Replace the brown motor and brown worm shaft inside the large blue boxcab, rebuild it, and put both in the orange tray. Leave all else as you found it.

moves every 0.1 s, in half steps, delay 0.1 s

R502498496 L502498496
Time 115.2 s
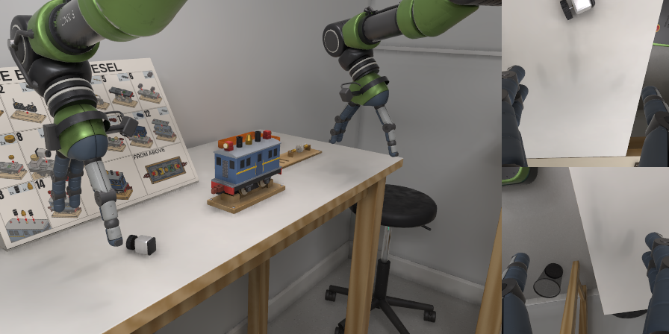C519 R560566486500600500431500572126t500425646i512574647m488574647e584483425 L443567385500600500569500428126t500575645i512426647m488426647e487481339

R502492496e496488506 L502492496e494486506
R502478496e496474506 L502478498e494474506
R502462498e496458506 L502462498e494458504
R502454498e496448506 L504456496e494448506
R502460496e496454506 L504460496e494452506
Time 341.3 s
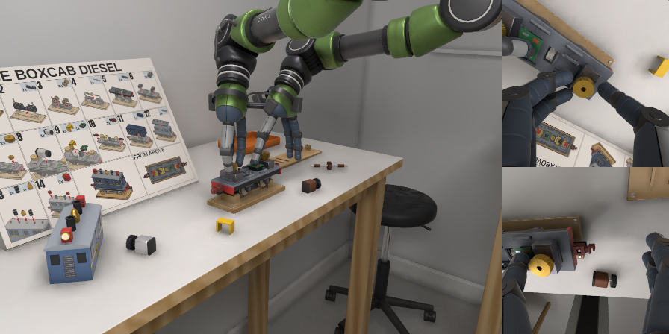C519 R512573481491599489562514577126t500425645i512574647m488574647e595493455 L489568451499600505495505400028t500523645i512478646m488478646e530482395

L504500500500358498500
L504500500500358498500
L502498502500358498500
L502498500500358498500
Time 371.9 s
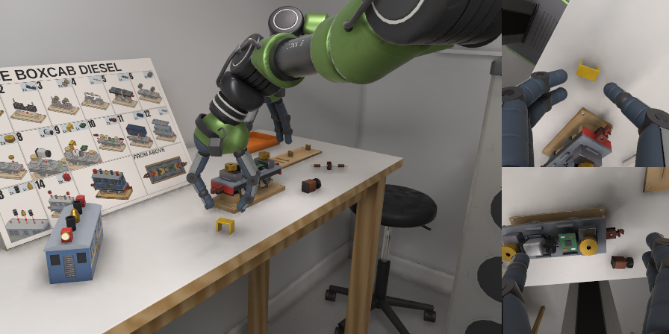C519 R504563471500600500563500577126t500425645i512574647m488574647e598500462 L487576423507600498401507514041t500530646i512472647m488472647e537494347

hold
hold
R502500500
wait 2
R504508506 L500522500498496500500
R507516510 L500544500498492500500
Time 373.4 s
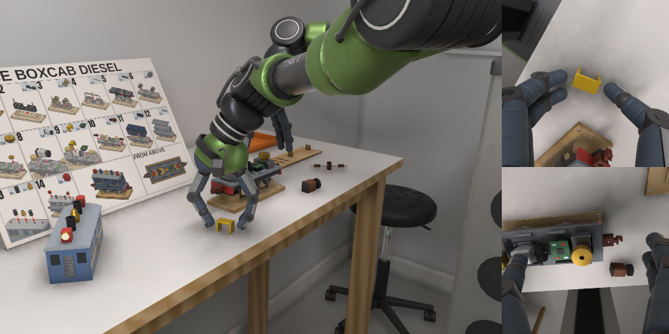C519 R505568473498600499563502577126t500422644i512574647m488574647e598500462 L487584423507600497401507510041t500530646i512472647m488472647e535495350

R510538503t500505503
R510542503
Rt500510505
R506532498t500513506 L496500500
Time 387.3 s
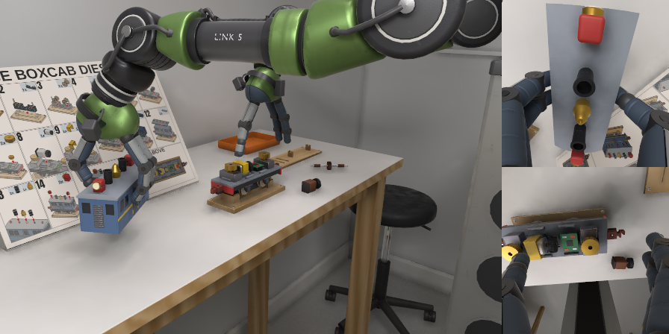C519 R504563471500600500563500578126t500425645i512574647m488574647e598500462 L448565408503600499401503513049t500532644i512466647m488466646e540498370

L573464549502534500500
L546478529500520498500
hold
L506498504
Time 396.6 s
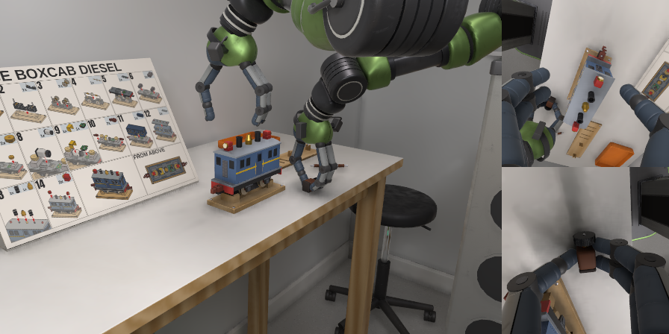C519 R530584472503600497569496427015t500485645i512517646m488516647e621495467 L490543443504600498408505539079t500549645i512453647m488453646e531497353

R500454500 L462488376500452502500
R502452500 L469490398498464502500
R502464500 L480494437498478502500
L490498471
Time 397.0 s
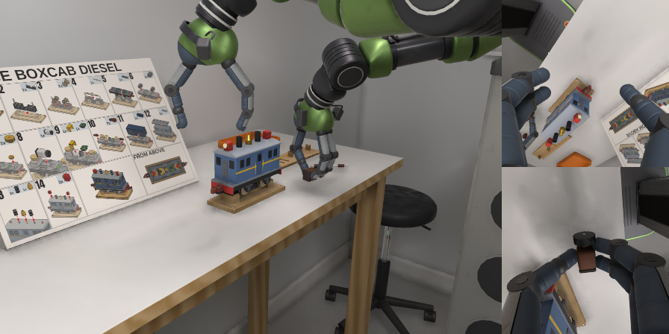C519 R530578472502600497569496427015t500485645i512516646m488516647e623494467 L482540419504600501400504508079t500549645i512453647m488453646e544492345

L497500492
hold
hold
hold
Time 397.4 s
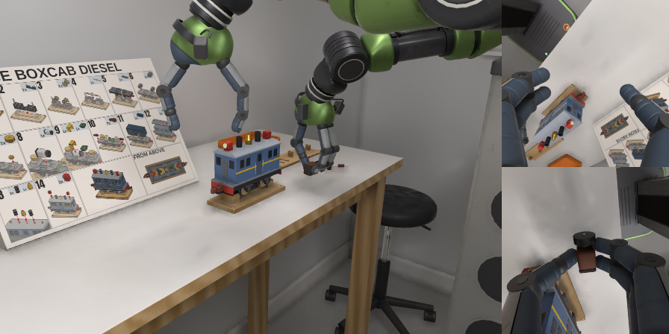C519 R531575472503600497569496427015t500485645i512516646m488516647e624494467 L480540414503600500400503501079t500549645i512453647m488453646e547491344

hold
R500500500
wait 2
R484498531500502500500
R466498566500504500500
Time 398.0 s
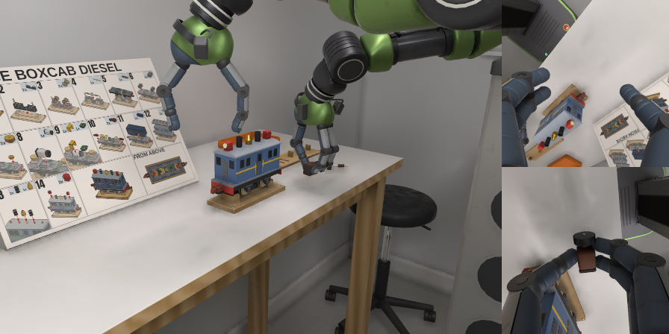C519 R530575472503600497569496427015t500485645i512516646m488516647e624494467 L480540414503600500400503501079t500549645i512453647m488453646e547491344

R447496606500506500500
R438498626500508500500
R431496639500508500500
R429496643500510500500
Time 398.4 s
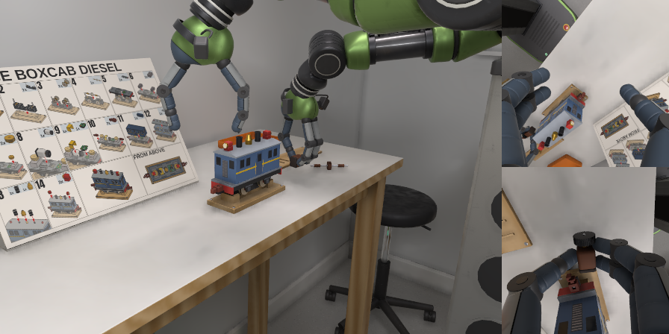C519 R523575487503600496566495425015t500485645i512516646m488516647e615497459 L480540414503600500400503501079t500549645i512453647m488453646e547491344

R429496645500510500500
R431496643500510500500
R431496643500510500500
R431494641500510500500
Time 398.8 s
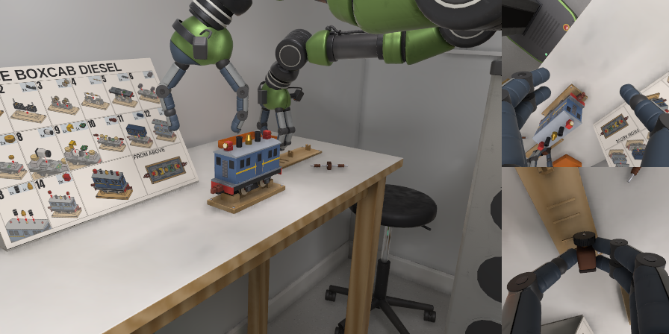C519 R510574513503600495562494421015t500485645i512516646m488516647e594500462 L480540414503600500400503501079t500549645i512453647m488453646e547491344

R431494641500510500500
R433494639500508500500
R440494624502508500500
R451494602502506500500
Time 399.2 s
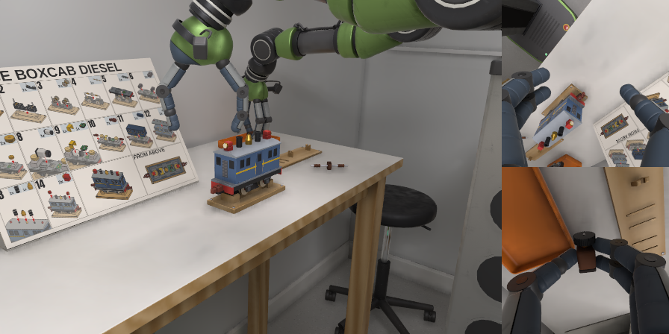C519 R498574539503600493557493418015t500485645i512516646m488516647e574498477 L480540414503600500400503501079t500549645i512453647m488453646e547491344

R470494562
hold
hold
R502498498
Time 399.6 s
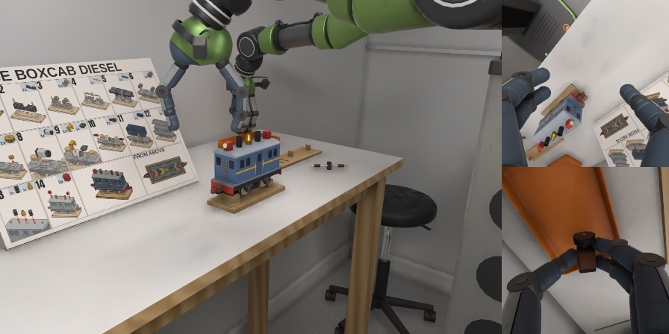C519 R491573553503600494555493416015t500485645i512516646m488516647e563493488 L480540414503600500400503501079t500549645i512453647m488453646e547491344

hold
hold
R500520498
R500540498500500498500
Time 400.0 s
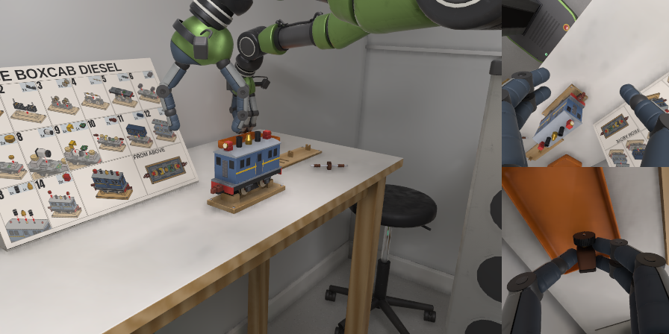C519 R492573553503600494555494416015t500485645i512516646m488516647e563493488 L480540414503600500400503501079t500549645i512453647m488453646e547491344

R500548498
R500540500
R500528498
R500518498500500500500m500488495
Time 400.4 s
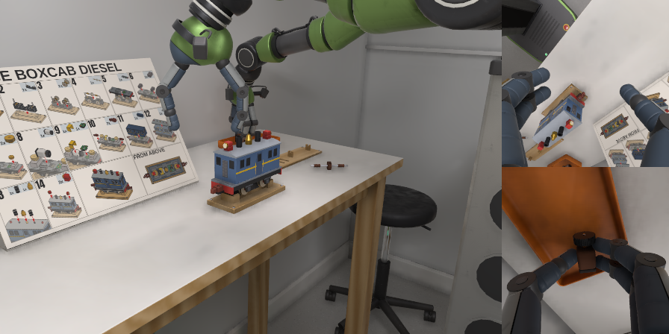C519 R491581553504600494554493416015t500485645i512516646m488516647e560492490 L480540414503600500400503501079t500549645i512453647m488453646e547491344

hold
hold
hold
R502498500
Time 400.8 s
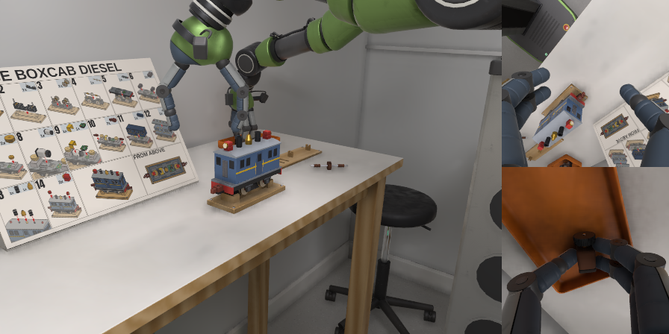C519 R491583553504600494554493416015t500485645i512516646m488516647e559491491 L480540414503600500400503501079t500549645i512453647m488453646e547491344

hold
hold
R504498500
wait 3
Rt500509497i500492498m500491497
R500500498t500503499i500497499m500497499
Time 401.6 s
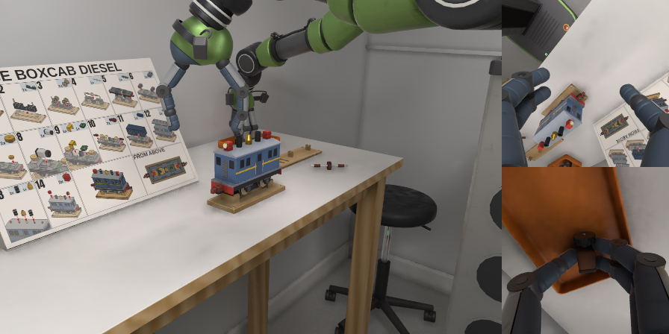C519 R491583553504600494554493416015t500485645i512516646m488516647e559491491 L480540414503600500400503501079t500549645i512453647m488453646e547491344

Rt500499500i500501500m500501500
Rt500498500i500502500m500502500
R502496500t500497500i500503500m500503500
R502488500t500496500i500504500m500504500
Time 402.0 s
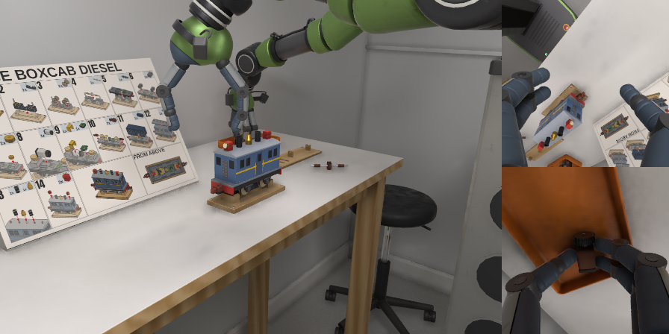C519 R491584553504600494554493416019t500482646i512518647m488518647e559491491 L480540414503600500400503501079t500549645i512453647m488453646e547491344

R504462498t500491500i500508500m500508500
R508436493500504500500i500506500
R532426474500510500500
R563432452500516500500i500502500
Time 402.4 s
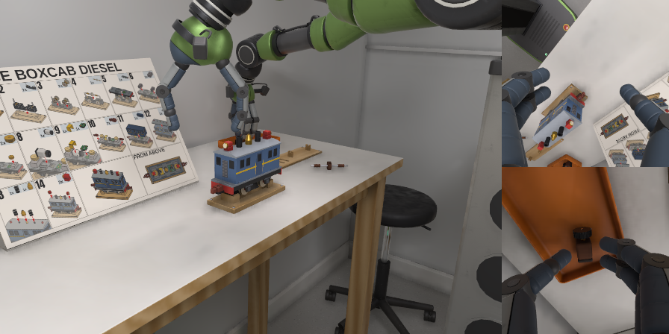C519 R492576552503600494553493416033t500474646i512525647m488525647e562492489 L480540414503600500400503501079t500549645i512453647m488453646e547491344

R594462430502522502500
R609488419502526502500
R616508412502530500500
R618514412502530500500
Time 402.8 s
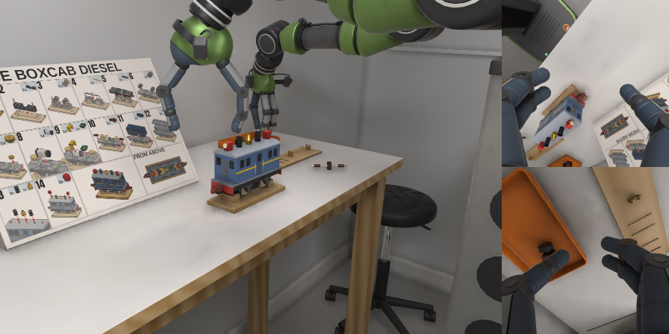C519 R507570540502600495542495409036t500473646i512526647m488526647e577499475 L480540414503600500400503501079t500549645i512453647m488453646e547491344

R616516412504530500500
R616516412504530500500
R616516412504528500500
R615514414502526500500
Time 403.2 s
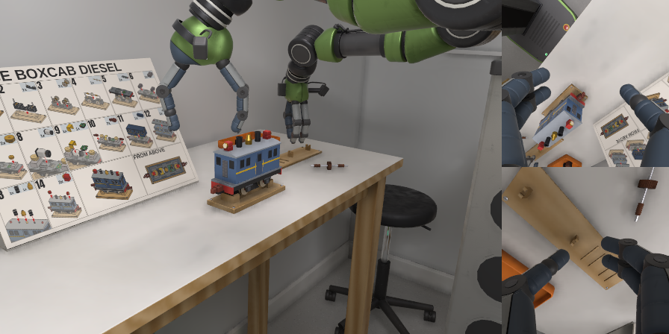C519 R525573526501600497526497403036t500473646i512526647m488526647e597500460 L480540414503600500400503501079t500549645i512453647m488453646e547491344

R601512423502522500500
R582510438502516500500
R550506463500510500500
hold
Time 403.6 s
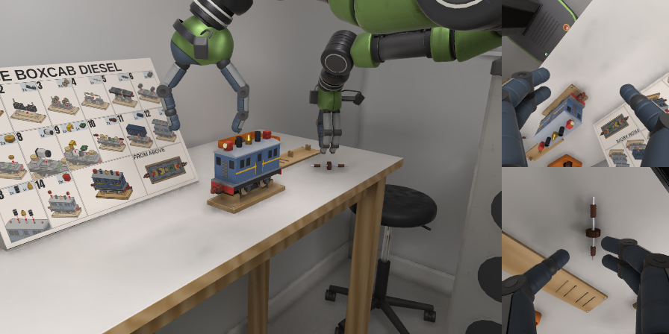C519 R545575511500600499511499401036t500473646i512526647m488526647e614496448 L480540414503600500400503501079t500549645i512453647m488453646e547491344

hold
R500502500500500498500 L498500500
hold
hold
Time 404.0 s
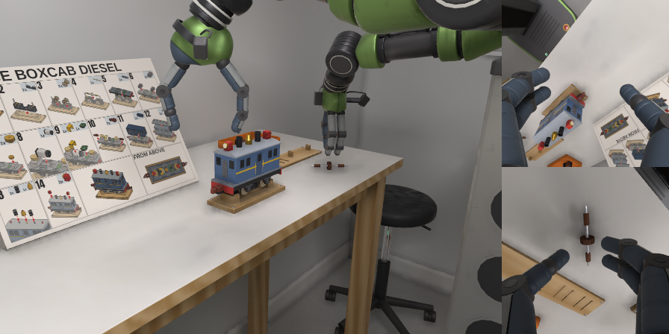C519 R546575510500600498510498401036t500473646i512526647m488526647e616495447 L480540414503600500400503501079t500549645i512453647m488453646e547491344

R502520500500502500500
R502540500500504500500
R502548500500506500500
R500542500500506500500
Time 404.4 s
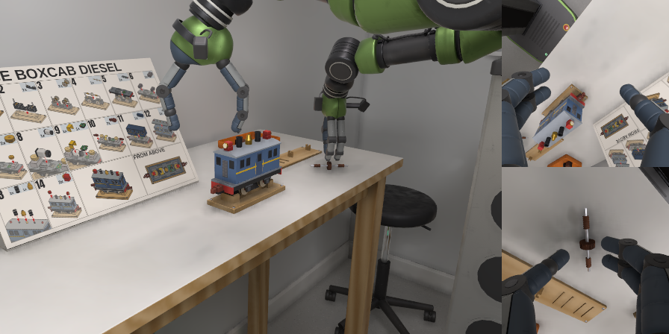C519 R547580510500600498508498400036t500473646i512526647m488526647e615495447 L480540414503600500400503501079t500549645i512453647m488453646e547491344

R500532500
R500522500
R502512498500502500500
hold
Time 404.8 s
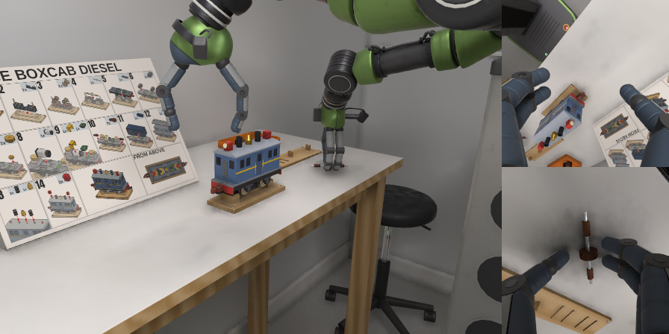C519 R546585510501600498506498400036t500473646i512526647m488526647e613496449 L480540414503600500400503501079t500549645i512453647m488453646e547491344

hold
R500500500
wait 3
R500500500
hold
R498500500
hold
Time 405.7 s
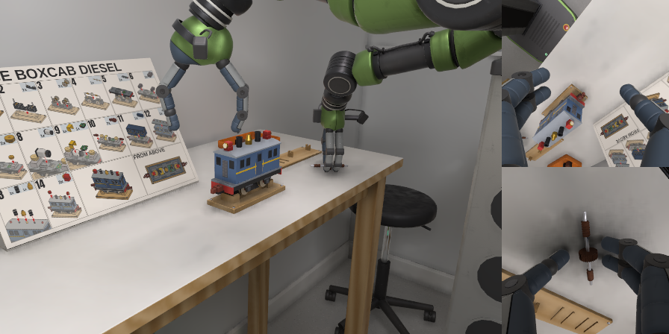C519 R546586510500600498506498400036t500473646i512526647m488526647e613496449 L480540414503600500400503501079t500549645i512453647m488453646e547491344

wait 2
Rt500504500i500495500m500495500
Rt500505500m500494500
Rt500505500i500495500
Rt500505500i500495500m500494500
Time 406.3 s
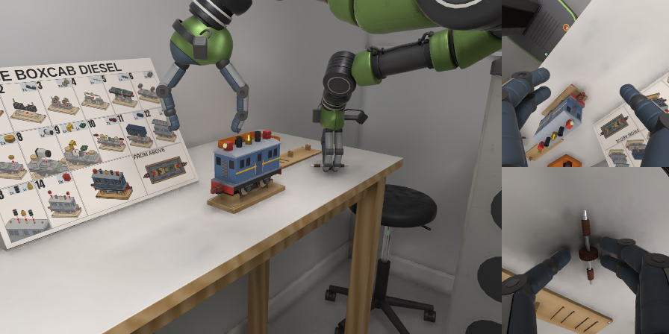C519 R546586510500600498506498400030t500475646i512523647m488523647e613496449 L480540414503600500400503501079t500549645i512453647m488453646e547491344

Rt500505500i500495500m500494500
Rt500505500i500495500m500494500
Rt500505500i500494500m500494500
Rt500505500i500494500m500494500
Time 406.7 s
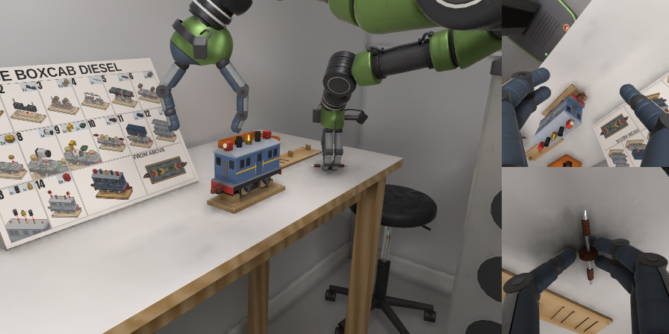C519 R546586510500600498506498400019t500481646i512518647m488517647e613496449 L480540414503600500400503501079t500549645i512453647m488453646e547491344

Rt500505500i500494500m500494500
Rt500505500i500494500m500494500
Rt500501500i500494500m500494500
Rt500504498i500497498m500497498
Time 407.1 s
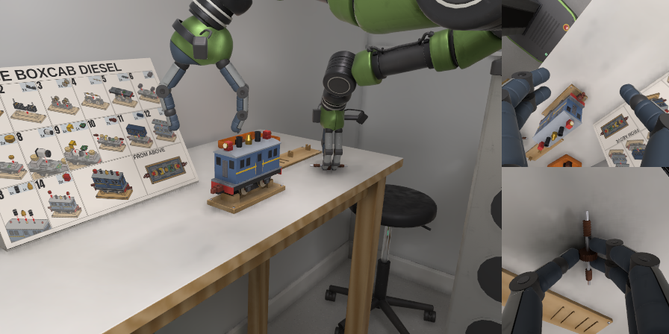C519 R546586510500600498506498400009t500486646i512512647m488511647e613496449 L480540414503600500400503501079t500549645i512453647m488453646e547491344

Rt500509496i500494497m500494497
Rt500515493i500491495m500491495
hold
R502494500i500490496m500490496
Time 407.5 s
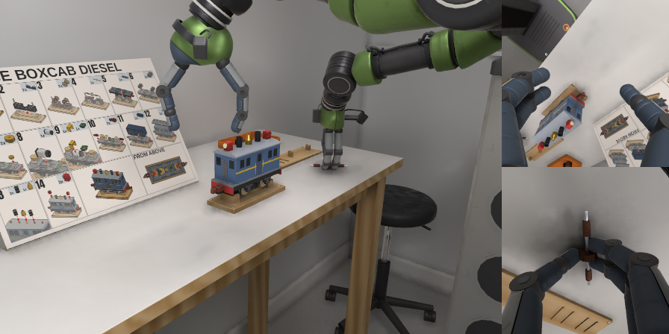C519 R546586510500600498506498400008t500486645i512511647m488510647e613496449 L480540414503600500400503501079t500549645i512453647m488453646e547491344

R502488500t500512495m500489495
R502476500
R500466498
R500454498
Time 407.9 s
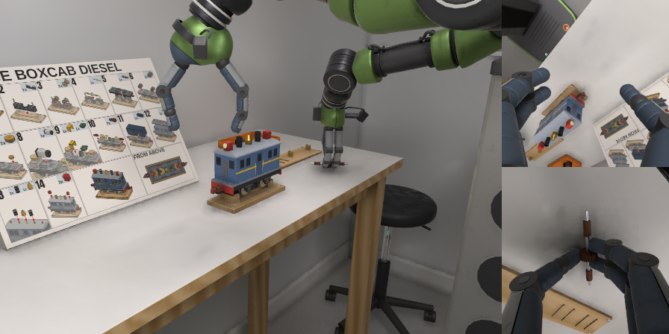C519 R546584510500600498506498400007t500487645i512511647m488510647e614496449 L480540414503600500400503501079t500549645i512453647m488453646e547491344

R500452498
R502464500
hold
hold
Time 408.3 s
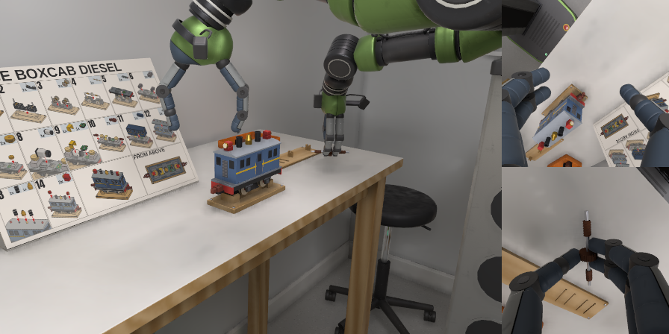C519 R546576510500600498506498400007t500487645i512511647m488510647e616495448 L480540414503600500400503501079t500549645i512453647m488453646e547491344

hold
R478500526500496500500
R455498553500494500500
R429496585502490500500
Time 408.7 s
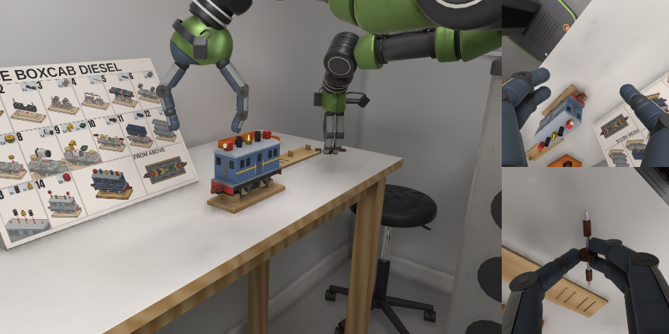C519 R546576511500600498506498400007t500487645i512511647m488510647e615496448 L480540414503600500400503501079t500549645i512453647m488453646e547491344

R415496602502488500500
R405496613502484500500
R403496615502484500500
R405496615502484500500
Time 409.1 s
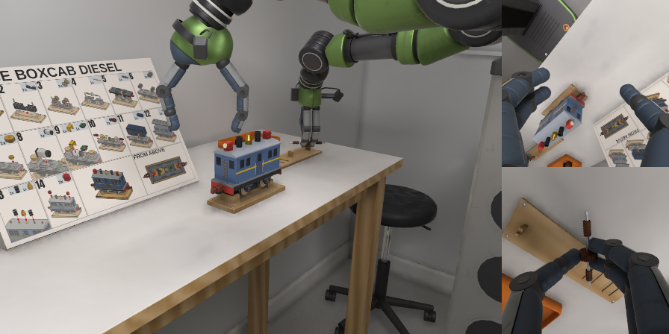C519 R532575528501600499513499401007t500487645i512511647m488510647e598500458 L480540414503600500400503501079t500549645i512453647m488453646e547491344

R405496615502484500500
R405494615502484500500
R407494612502484500500
R416494600502486502500
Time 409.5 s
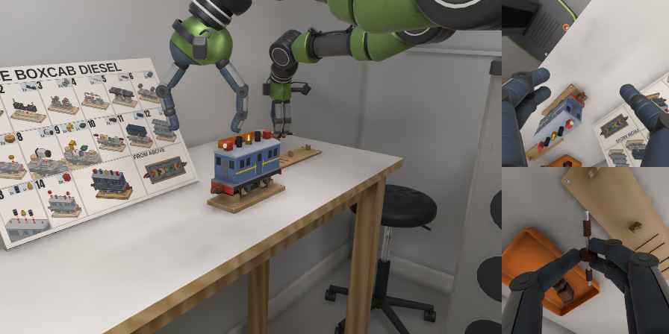C519 R515575549502600499523499403007t500487645i512511647m488510647e579499475 L480540414503600500400503501079t500549645i512453647m488453646e547491344

R433494581502490502500
R459494549
hold
hold
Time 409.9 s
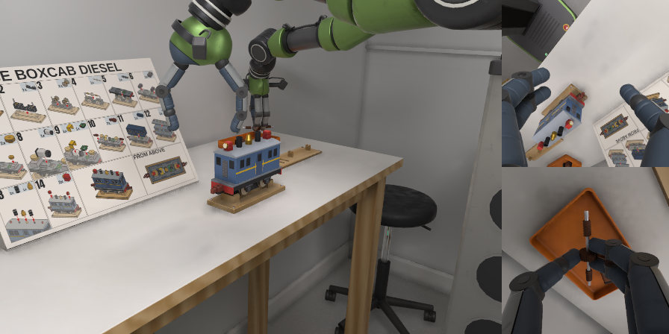C519 R502575565501600500530499405007t500487645i512511647m488510647e565493490 L480540414503600500400503501079t500549645i512453647m488453646e547491344

hold
hold
hold
hold
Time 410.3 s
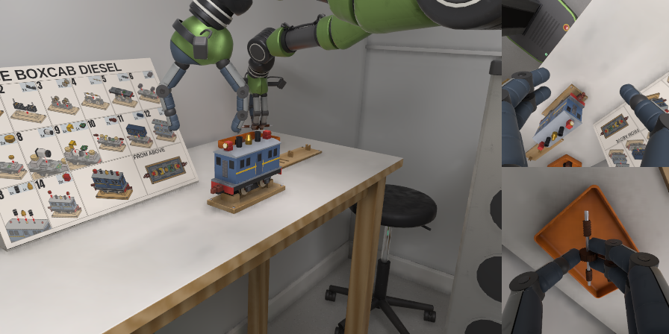C519 R501574565501600500530500405007t500487645i512511647m488510647e565493490 L480540414503600500400503501079t500549645i512453647m488453646e547491344

R500520500
R502540500502500498500
R502548498
R502540498
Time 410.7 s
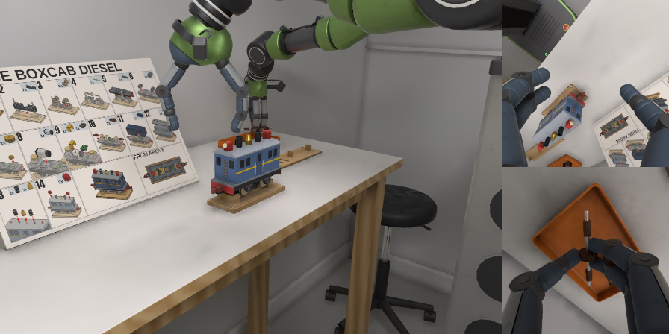C519 R501578565501600500530500405007t500487645i512511647m488510647e563492491 L480540414503600500400503501079t500549645i512453647m488453646e547491344

R502528498
R502518500
Rt500511496i500489495
R502502498
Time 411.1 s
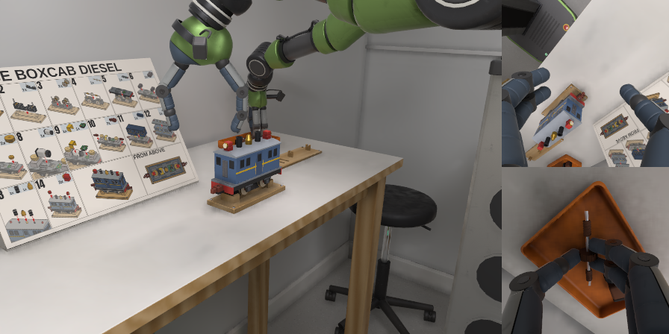C519 R501584565502600501530500405007t500487645i512511647m488510647e561491493 L480540414503600500400503501079t500549645i512453647m488453646e547491344

hold
hold
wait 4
Rt500506498i500495498m500495498
R502500498t500501500i500499500m500499500
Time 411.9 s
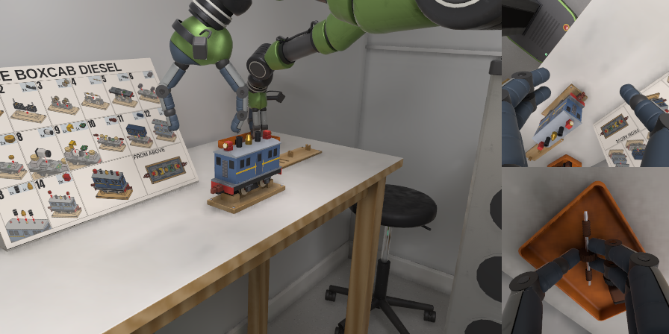C519 R501584565502600501530500405007t500487645i512511646m488510647e561491493 L480540414503600500400503501079t500549645i512453647m488453646e547491344

Rt500498500i500502500m500502500
Rt500497500i500503500m500503500
R502496500t500496500i500504500m500504500
R502488500t500492500i500509500m500510500
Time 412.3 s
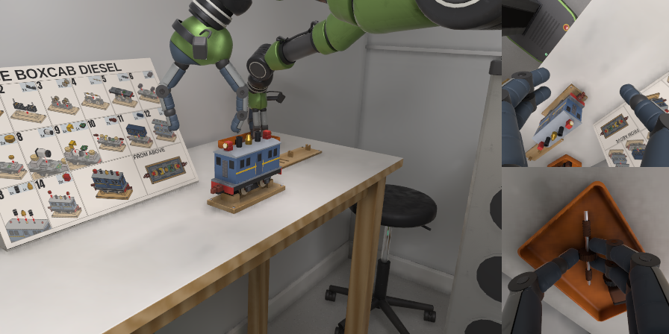C519 R501585565502600501530500405010t500485646i512513647m488512647e561491493 L480540414503600500400503501079t500549645i512453647m488453646e547491344

R504460498t500490500i500512500m500513500
R509432491500502500500
R528408472498506500500t500495500
R551398451496510500500
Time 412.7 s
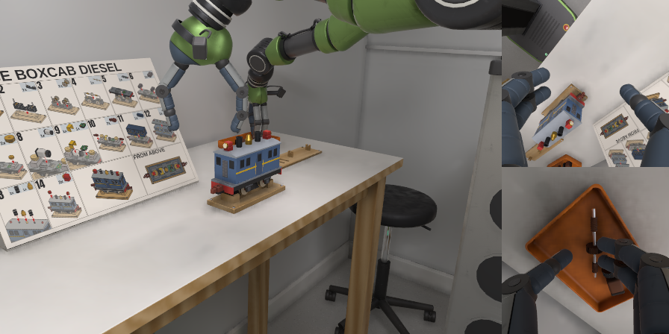C519 R502579565502600501530500404031t500475646i512523647m488523647e564492491 L480540414503600500400503501079t500549645i512453647m488453646e547491344

R573402429494514500500
R585412418494514500500
R581430422496512500500
R566444435496510500500
